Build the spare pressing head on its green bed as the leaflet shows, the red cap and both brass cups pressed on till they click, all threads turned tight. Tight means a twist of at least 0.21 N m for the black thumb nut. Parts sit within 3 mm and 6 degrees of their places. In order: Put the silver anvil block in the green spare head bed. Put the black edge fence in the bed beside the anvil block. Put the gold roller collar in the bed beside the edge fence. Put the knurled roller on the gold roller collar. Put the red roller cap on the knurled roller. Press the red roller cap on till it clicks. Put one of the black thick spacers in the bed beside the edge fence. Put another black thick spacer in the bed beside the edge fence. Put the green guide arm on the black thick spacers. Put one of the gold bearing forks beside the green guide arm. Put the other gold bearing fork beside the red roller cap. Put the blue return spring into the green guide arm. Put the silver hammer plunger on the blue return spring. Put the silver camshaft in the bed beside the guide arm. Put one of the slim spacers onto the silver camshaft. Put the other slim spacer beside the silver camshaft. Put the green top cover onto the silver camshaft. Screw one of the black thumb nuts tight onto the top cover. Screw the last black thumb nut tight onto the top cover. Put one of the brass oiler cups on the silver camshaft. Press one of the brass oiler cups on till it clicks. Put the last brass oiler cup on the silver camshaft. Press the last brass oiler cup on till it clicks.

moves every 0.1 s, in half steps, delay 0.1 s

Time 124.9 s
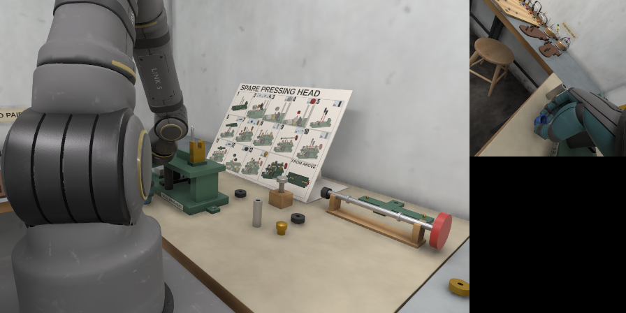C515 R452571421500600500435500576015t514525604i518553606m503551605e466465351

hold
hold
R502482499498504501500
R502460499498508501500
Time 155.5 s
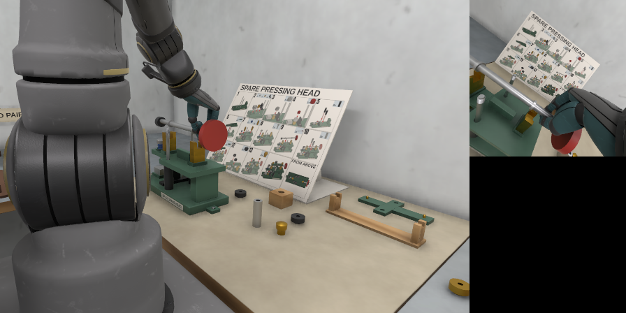C515 R484535419490599514582501558000t514539602i517548605m505528568e470457323

hold
R503496498
hold
hold
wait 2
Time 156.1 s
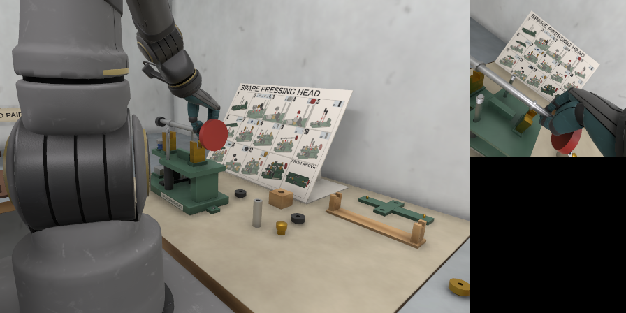C515 R484535419490599514582501558000t514539602i517548605m505528568e470457323

R503500498498500497500
R503502498493500492500
R502506496489500490500
R501506497490500492500
R502508499491500493500
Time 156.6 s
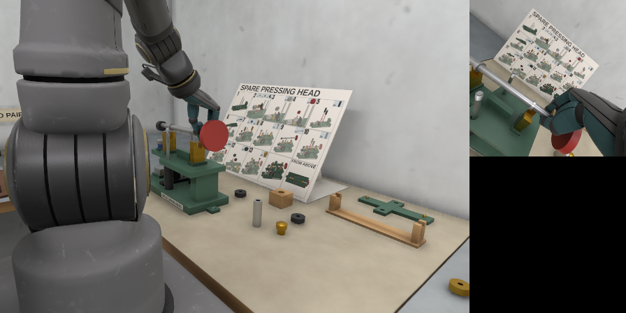C515 R484536419494599510582500558000t514539602i517548605m505528568e469457325

R502506499494500494500
R501506502
R498504504
R498504504501500502500
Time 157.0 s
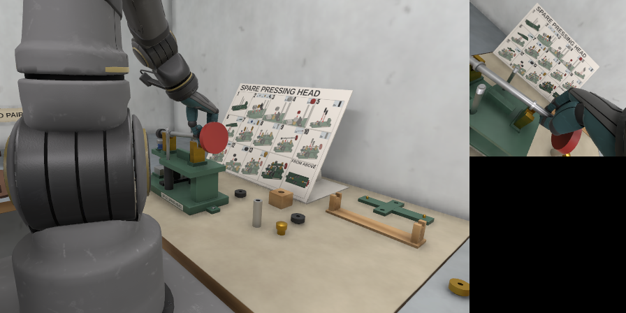C515 R484537418498600505582499558000t514539602i517548605m505528568e468457327

R499504503502500503500
R503506501505500504500
R502508499506500506500
R502508499506500506500
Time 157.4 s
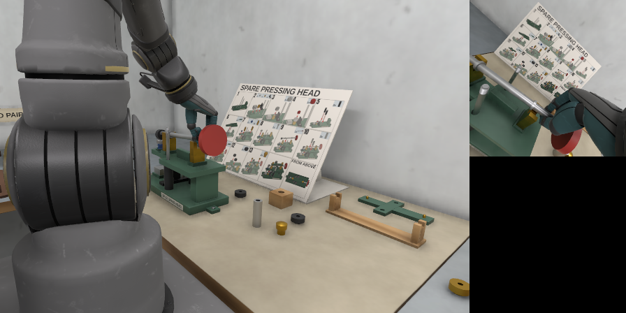C515 R484539419496600506582499558000t514539602i517548605m505528568e468457328

R503510498506500506500
R503510498505500504500
R503510498505500504500
R502510496505500504500
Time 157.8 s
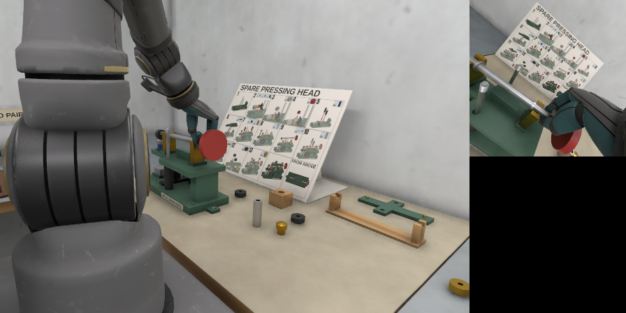C515 R484541419493599510582500558000t514539602i517548605m505528568e468457328

R503508498505500504500
R503504498
hold
hold
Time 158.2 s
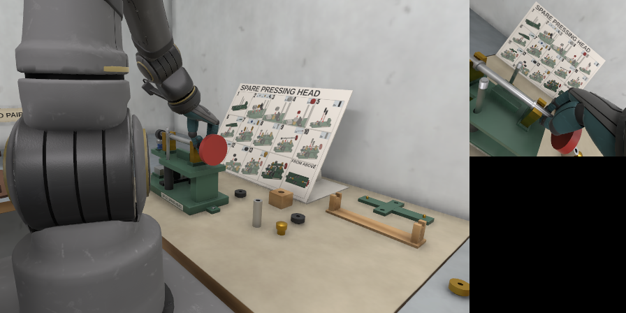C515 R484543419491599512582500558000t514540602i517548605m505528568e468457328

R502498499
hold
Rt499500500m500500501
R502500499i500495499
R503502498t500501500i500501500m500500501
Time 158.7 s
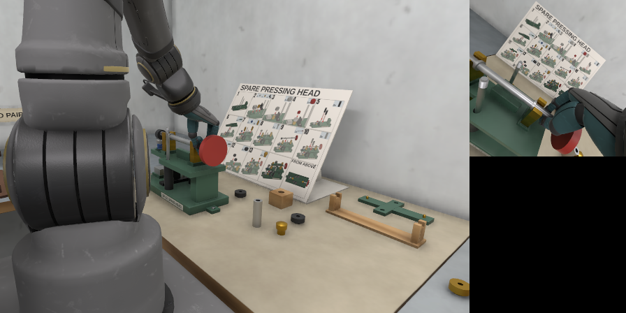C515 R484543419491599512582500558000t513538603i517547605m504528567e468457328

Rt500501499m500500501
Rt500500499i500502500
Rt500499499i500502500
Rt500495500i500504500m500501500
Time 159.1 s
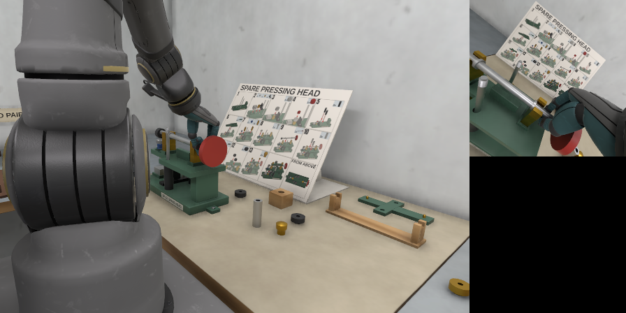C515 R484543419491599512582500558000t514537603i517549605m504528567e468457328

R503500498t499484501i498510500m501505497
R503498498t499482502i497511501m501506494
R503490498t499487501i497507500m501507497
R502480496t500493501i498503500m500506498
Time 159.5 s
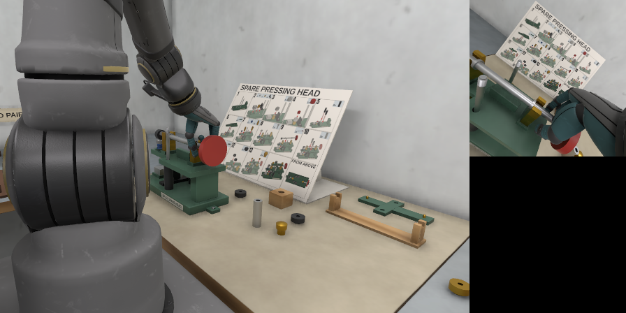C515 R484543419491599512582500558011t513522604i515559606m505533563e468457328

R502466496m500503500
R501454497i499500500
R502440499i499500500
R502430499
